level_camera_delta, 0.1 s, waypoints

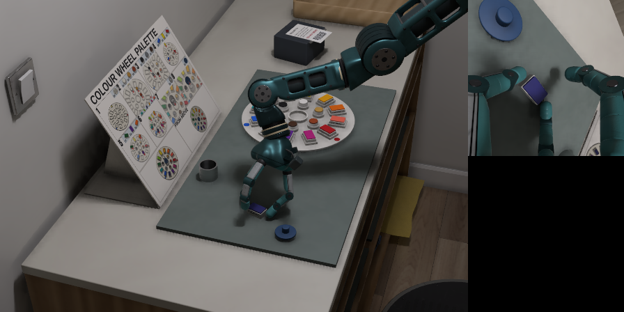R 17 1082 1319, -39 77 -51, -92 -32 22, 58, tips 0 -38 152, 32 18 153, -33 19 153. Base. Camera 1121, -1 58 81, 100 3 0

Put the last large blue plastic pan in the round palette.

R499500500500500500489t500508500i495497500m508496500 B501500500
